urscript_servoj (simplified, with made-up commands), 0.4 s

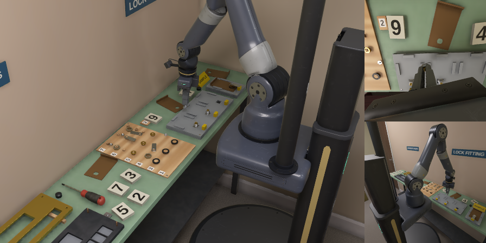R joints 17 38 110 2 32 -32, 405 -100 72, 2 1 -100, 24 -97 -1, 7. Torso joints 473. Base. Camera -260 1253 1008, 37 -74 -57, -89 -46 2
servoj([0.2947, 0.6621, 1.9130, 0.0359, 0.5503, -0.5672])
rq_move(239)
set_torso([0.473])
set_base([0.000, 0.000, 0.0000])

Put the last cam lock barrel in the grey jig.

servoj([0.5703, 0.6559, 1.9269, 0.0328, 0.5478, -0.7231])
rq_move(255)
set_base([0.000, 0.000, 0.0002])
